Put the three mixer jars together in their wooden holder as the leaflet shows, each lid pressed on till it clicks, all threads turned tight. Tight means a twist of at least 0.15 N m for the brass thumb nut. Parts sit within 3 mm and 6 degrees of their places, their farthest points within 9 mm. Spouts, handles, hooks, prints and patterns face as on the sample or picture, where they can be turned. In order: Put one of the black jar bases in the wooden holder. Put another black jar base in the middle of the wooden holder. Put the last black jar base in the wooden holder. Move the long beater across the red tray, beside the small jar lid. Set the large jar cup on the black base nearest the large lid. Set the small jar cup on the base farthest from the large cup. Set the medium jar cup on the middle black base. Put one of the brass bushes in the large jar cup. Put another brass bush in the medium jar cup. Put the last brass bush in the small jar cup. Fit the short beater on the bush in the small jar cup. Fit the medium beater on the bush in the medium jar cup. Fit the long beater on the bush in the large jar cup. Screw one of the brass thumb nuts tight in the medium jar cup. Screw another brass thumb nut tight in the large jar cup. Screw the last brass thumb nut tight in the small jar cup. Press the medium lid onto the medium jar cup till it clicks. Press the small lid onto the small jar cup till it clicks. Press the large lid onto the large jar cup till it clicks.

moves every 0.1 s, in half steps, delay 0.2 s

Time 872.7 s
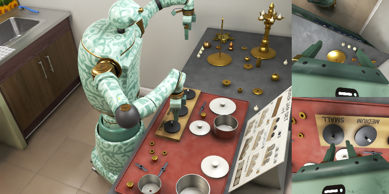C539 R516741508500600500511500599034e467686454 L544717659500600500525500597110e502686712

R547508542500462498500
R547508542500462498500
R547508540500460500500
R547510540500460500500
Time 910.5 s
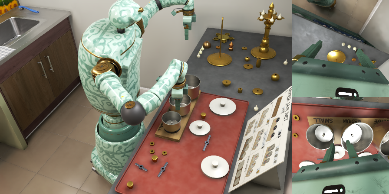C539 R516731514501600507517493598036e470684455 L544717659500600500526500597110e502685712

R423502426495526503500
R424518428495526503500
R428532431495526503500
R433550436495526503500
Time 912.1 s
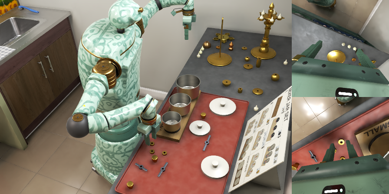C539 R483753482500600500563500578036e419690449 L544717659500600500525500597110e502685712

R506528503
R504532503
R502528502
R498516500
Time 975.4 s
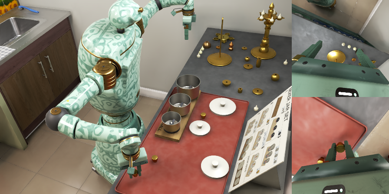C539 R468750436500600500404500471025e398687457 L544717659500600500525500597110e502685712

R544468578500462500500
R546470580502460500500
R546472578502460500500
R546474578502462500500
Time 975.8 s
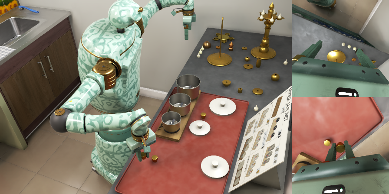C539 R477744453500600499416500446025e403687454 L544717659500600500525500597110e502685712

R544476578500462500500
R546476580500462500500
R546478580502460500500
R546480580502460500500
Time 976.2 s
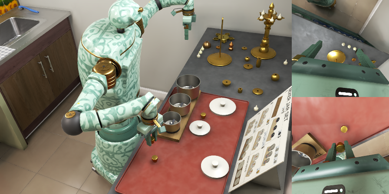C539 R486738469500600499435499424025e415687450 L544717659500600500525500597110e502685712

R546480580502462498500
R546482580500462498500e596498498
R546484580500462500500
R546486580500462500500
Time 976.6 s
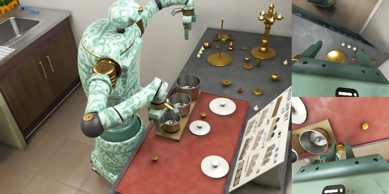C539 R497734488500600500462500408025e438689447 L544717659500600500525500597110e502685712

R546488580502462500500
R545490582502462498500
R547492583500462498500
R547494581500462498500
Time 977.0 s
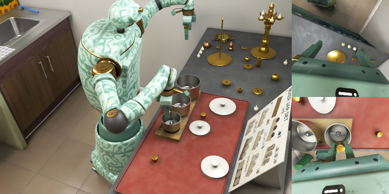C539 R505732503499600500485500401025e455688450 L544717659500600500525500597110e502685712

R547498581502460500500
R544504580502462500500
R538506568500468498500
R529506550500476498500
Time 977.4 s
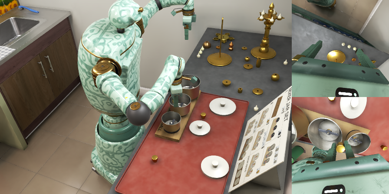C539 R515731520499600500514500401025e475688458 L544717659500600500525500597110e502685712

R517504528502466498500
R506502511502438500500
R500500502500414500500
R498498500500406500500
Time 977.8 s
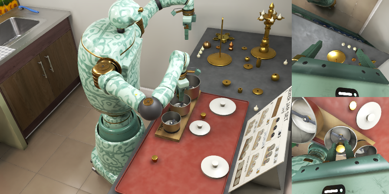C539 R520732529500600500538500408025e487690466 L544717659500600500526500597110e502685712

R500498500502406500500
R500500500502404500500
R500500500500406500500e503518505
R498498500500406500500
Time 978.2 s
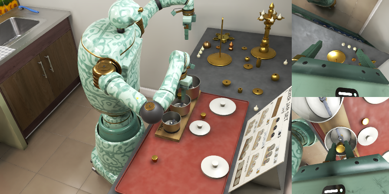C539 R520732529500600500588500452025e488696468 L544717659500600500525500597110e502685712

R498498500500426500500
R500500500500462500500
hold
R498498500500500500500
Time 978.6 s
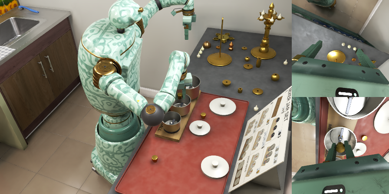C539 R520732529500600500600500508025e488701469 L544717659500600500525500597110e502685713

R498498500
hold
R500498500500500500500
hold
hold
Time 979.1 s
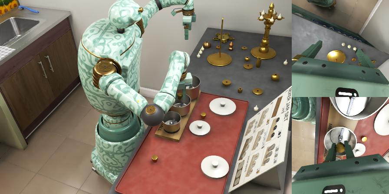C539 R520732529500600500600500509025e488701469 L544717659500600500525500597110e502685713

hold
R498514500
R498530498
R498542498
R498544498
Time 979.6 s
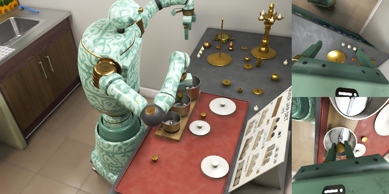C539 R520734529500600500600500509025e488702469 L544717659500600500525500597110e502685712

R498536500
R498524502
R500518502
R500516500
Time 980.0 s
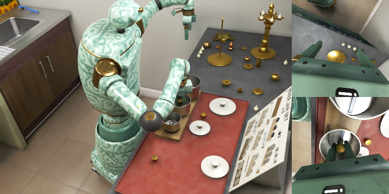C539 R520742529500600500600500509025e486709469 L544717659500600500525500597110e502685712

hold
R498502500
hold
hold
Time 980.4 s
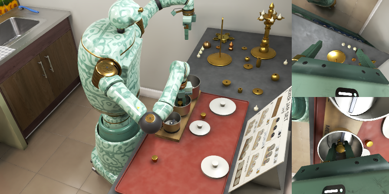C539 R521745529500600500600500509025e485712470 L544717659500600500525500597110e502685713

R500504500 L498500481497508504460
R500506500500506502500 L497498461495516507460
R500506500500546502500 L497498444494524509460
R500506500500588500500e500480492 L496500436492526511460
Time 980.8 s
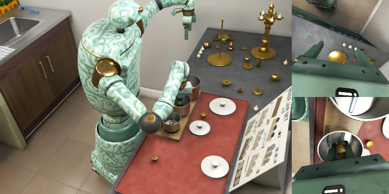C539 R520745529501600500600499508025e485713470 L544717656498600499529502596086e502685712

R500506500500612500500 L497500430489528512460
R500506498500616500500 L497500430489530512467
R500506498498618500500 L497500432488530510500
R500506498498618500500e502472492 L497498432488528510500
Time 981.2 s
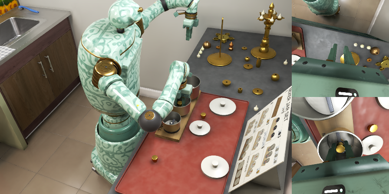C539 R520745529500600501581500441025e485706468 L543717641488599494549511587000e515685704

R500506498498618500500 L497498430488528510500
R500506498500618500500 L497500430486528509500
R500506498498618500500 L497500430484528509500
R500506498498618500500 L497498432484528509500
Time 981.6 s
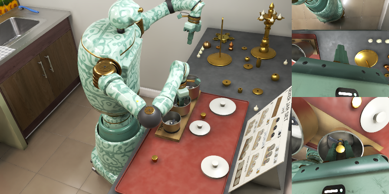C539 R520745529500600500521500402025e486701466 L543717629480597489562521575000e522686698

R498506498498616500500 L495500432486526509500
R498504498498616500500 L495500432484526507500
R498504498498618500500e500476500 L495500430482528507500
R500504498500616500500 L497498432482526507500
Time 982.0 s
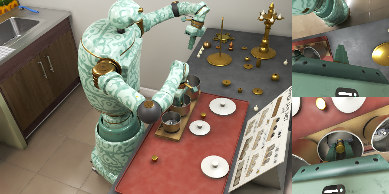C539 R520745529501600500442500419025e486694466 L542717615471594484574533559000e530688688

R500504498500618500500 L497500432482526507500
R498504498500618500500 L497500432480526506500e525530444
R498504498498618500500 L497502432480526506500e524534441
R498504498498616500500 L497500432480524506500
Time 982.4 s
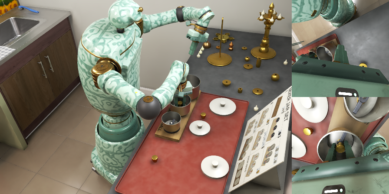C539 R520745529500600500401501489025e486688465 L541717600463590479582543538000e537692677

R498504498500616500500 L495500432481524504500
R500504498500618500500 L495502432479524504500
R498504498498618500500 L497502430477524504500
R498504498498618500500 L497504432477522504500
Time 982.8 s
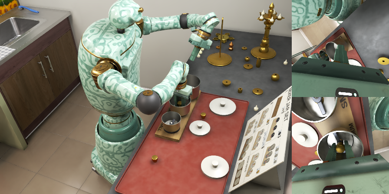C539 R520745529500600501425500566025e486682466 L541717586454585474585550516000e541697664

R498504498498616500500 L497504432477522504500
R498504498498616500500 L497506434477522504500e498534435
R500504498500618500500 L497510432477522504500e495536432
R500504498500618500500 L496514436477520504500e494534438
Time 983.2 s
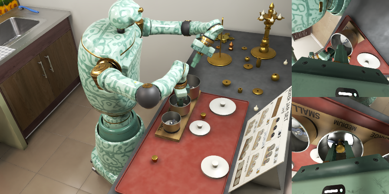C539 R520745529500600500498500600025e486675467 L540718572447579469584554493000e543703652

R498504498498618500500 L497518451481516502500e493530454
R498504498498616500500 L498518469482516499500
R498504498498616500500 L499512485472530488500
R498502498498610500500 L499504494459546478500
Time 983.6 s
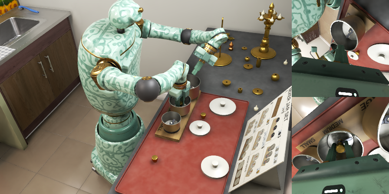C539 R520745529500600500573500568025e486668469 L540721560440573466580554473000e542710639

R500502498498572500500 L500500498454554473500
L498500500452554472500
R500502498500506500500 L498498500452556472500e496506497
L500500500456552473500e502496502
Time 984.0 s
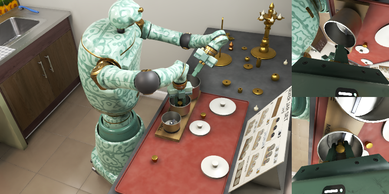C539 R520746529500600500599500513025e486662472 L540722559440572465569524432000e540716634

L500498500473534482500
L500500502489514494500
hold
L500500500
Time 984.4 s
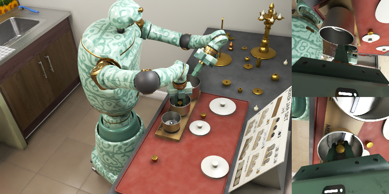C539 R520746529500600500599500513025e486662472 L540722559440572465550500414000e540715634

hold
R500500498
R500498498500500500511
hold
R498498500500498500500
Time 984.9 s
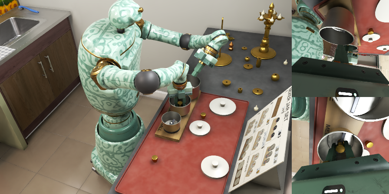C539 R520746529500600500599500513030e486662472 L540722559440572465550500414000e540715634

R498492500500484500500
R498486502500466500500
R500490502500434500500
R498496500500404500500
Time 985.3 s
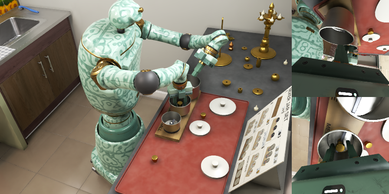C539 R521744529500600500598500520036e486662472 L540722559440572465550500414000e540715634

R500500500500388500500
R500500500500388500500
R500500502500388502500
R498498502500388502500
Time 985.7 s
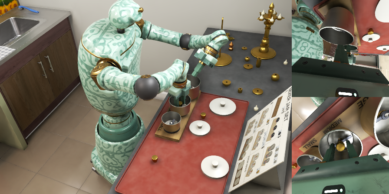C539 R521744529500600500563500577036e485666470 L540722559440572465550500414000e540715634

R498498502500388500500
R498500500502388500500e500542490
R500500500502386500500
R500500500500386500500
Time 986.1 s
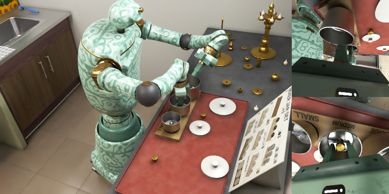C539 R520743529500600500488500599036e486673468 L540722559440572465550500414000e540715634

R500500502500388500500
R498500502500388500500
R498500500500388500500
R500498500500386500500
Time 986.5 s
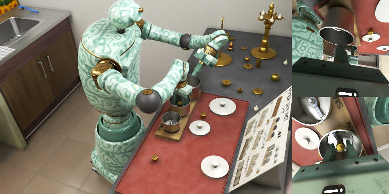C539 R521744529500600500419500559036e486680466 L540722559440572465550500414000e540715634

R500498500500386500500
R500500502500386500500
R498500502500388500500
R498500502500388500500
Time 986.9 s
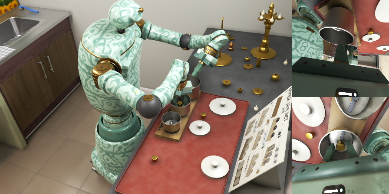C539 R521744529500600500402500482036e486686465 L540722559440572465550500414000e540715634

R498500500500388502500
R500500500500386502500e501538504
R500498500502386500500
R500498502502388500500
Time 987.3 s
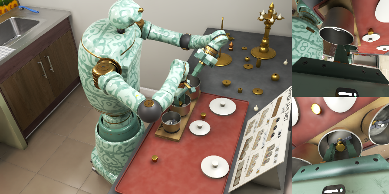C539 R520744529500600500446499416036e486693466 L540722559440572465550500414000e540715634

R498500500500388500500
R500500500500386500500
R498500502500386500500
R498500502502388500500e500540510
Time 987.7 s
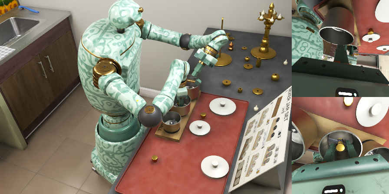C539 R520744529500600500524500403036e486700467 L540722559440572465550500414000e540715634

R500500502502388500500
R500500500500388500500
R500498500500386500500
R498498502500394500500
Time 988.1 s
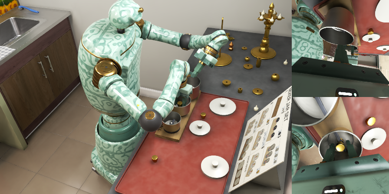C539 R521744529500600500587500451036e486708468 L540722559440572465550500414000e540715634

R498500502500432500500e500526512
hold
R500500500
R500500500500500500464
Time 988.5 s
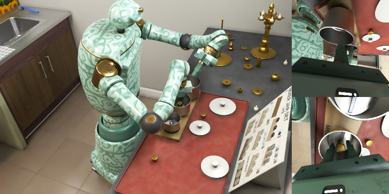C539 R520744529500600500600500509036e486714471 L540722559440572465550500414000e540715634

hold
hold
hold
hold
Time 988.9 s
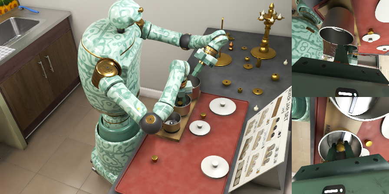C539 R521744529500600500600500509025e486714471 L540722559440572465550500414000e540715634

hold
R498502500
R498504500500508500500
R498506500500548500500
R500506500500590502500
R500506500500612502500
R498506500500616502500e500468490
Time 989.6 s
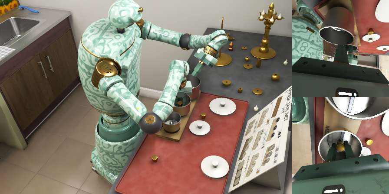C539 R520744529501600500600499497025e485713470 L540722559440572465550500414000e540715634

R498504500498616500500
R498504500498616500500
R498504500500618500500
R498504500500618500500e500472492
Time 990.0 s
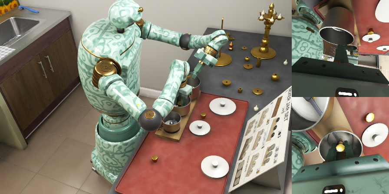C539 R520744529500600500567500426025e486706468 L540722559440572465550500414000e540715634

R498504500498618500500
R498504500498618500500
R498504500498618500500
R498504500500618502500
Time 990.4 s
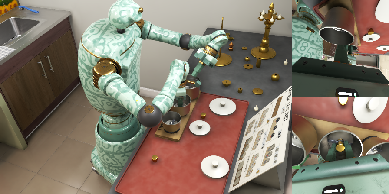C539 R521744529500600500490500401025e486699466 L540722559440572465550500414000e540715634

R498504500500618502500
R498504500498616500500e500474500
R498504500498616500500
R498504500500618500500
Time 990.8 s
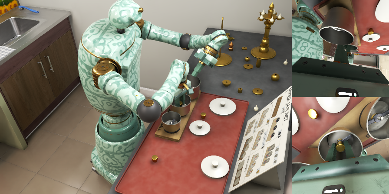C539 R521744529500600500419501441025e486691465 L540722559440572465550500414000e540715634

R498504500500616500500
R498504500500616500500
R500504500500618500500
R500504500500618500500
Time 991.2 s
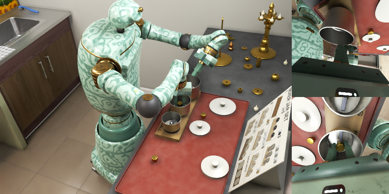C539 R520744529501600500402501520025e486685466 L540722559440572465550500414000e539715634

R500504498498616500500
R500504498498616500500
R500504498498616500500
R500502498498618500500
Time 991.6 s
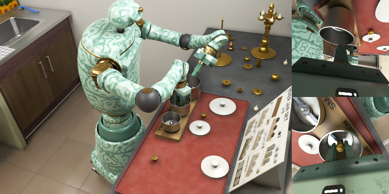C539 R520744529500600500449500586025e486678466 L540722559440572465550500414000e539715634

R500502498498618500500
R500502498498618500500e500472508
R498502498498616500500
R498502498498616500500
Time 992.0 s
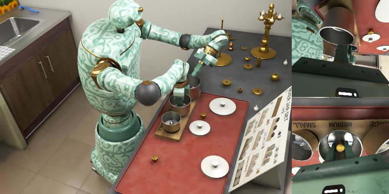C539 R520744529500600500530500596025e486671468 L540722559440572465550500414000e539715634

R500502498498616500500
R500502498498610500500
R500502498498572500500
hold
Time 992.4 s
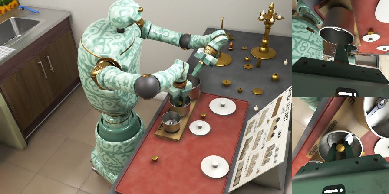C539 R520744529500600500590500543025e486665470 L540722559440572465550500414000e539715634

R498502498500506500500
hold
hold
R500500498
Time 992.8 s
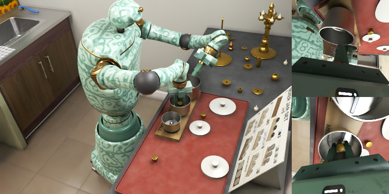C539 R520744529500600500599500512025e486662472 L540722559440572465550500414000e539715634

R500498498500498500511
hold
hold
R498498500
R498498500498492500500
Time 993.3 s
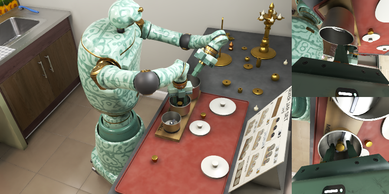C539 R521744529500600501599500512036e485662472 L540722559440572465550500414000e539715634

R498498500500454500500
R500498502500412500500
R500500502500390500500
R498500502500384502500
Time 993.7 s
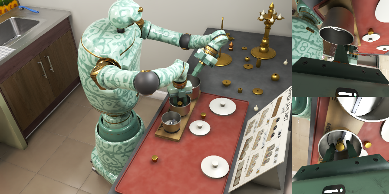C539 R520744529500600500597500525036e485663471 L540722559440572465550500414000e539715634

R498500500502384502500
R500500500502384500500
R500500500500384500500
R498500502500384500500e502536492
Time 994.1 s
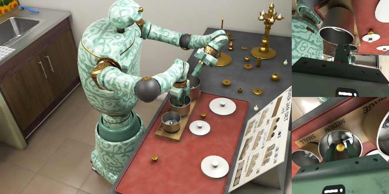C539 R520744529500600500549500587036e486669469 L540722559440572465550500414000e539715634

R498498502500382500500
R500500500500384500500
R500500500500384502500
R500500502500384502500
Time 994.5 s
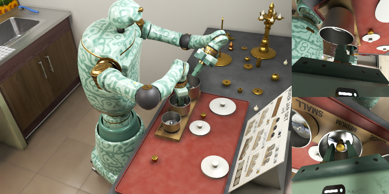C539 R520744529500600500468500595036e486677467 L540722559440572465550500414000e540715634

R498498502502386500500
R498500500502384500500
R498500500500386500500
R500500502500384500500e502538500
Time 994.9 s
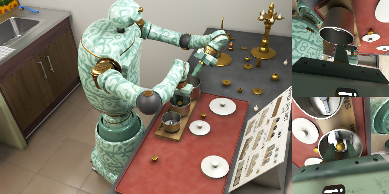C539 R521744529500600500408500540036e486683466 L540722559440572465550500414000e540715634

R500498502500384500500
R500500500500386500500
R498500500500384500500
R498500502500384500500
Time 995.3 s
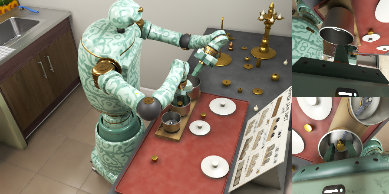C539 R521744529500600500409500459036e486690466 L540722559440572465550500414000e540715634

R500498502502386500500
R500498500502384500500
R498500500500384500500e501540506
R498500502500384500500
